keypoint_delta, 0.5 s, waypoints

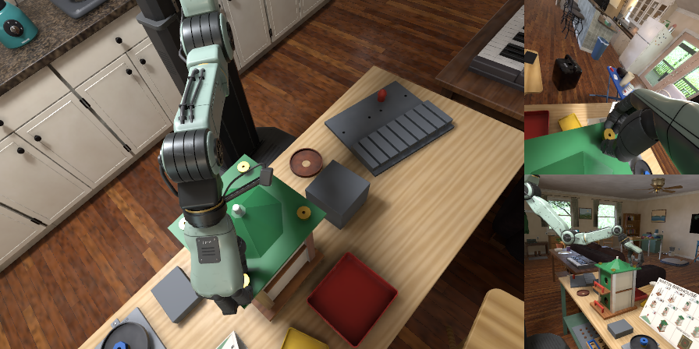R -141 574 126, 0 100 0, 1 0 -100, 21, tips 19 35 149, 31 74 150, 8 76 150, -13 49 79. Base. Camera 915, -15 85 51, 98 18 0

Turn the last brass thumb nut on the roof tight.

R499500500508500478494500520t504535487i498485494m499483493r500500495 B500500500
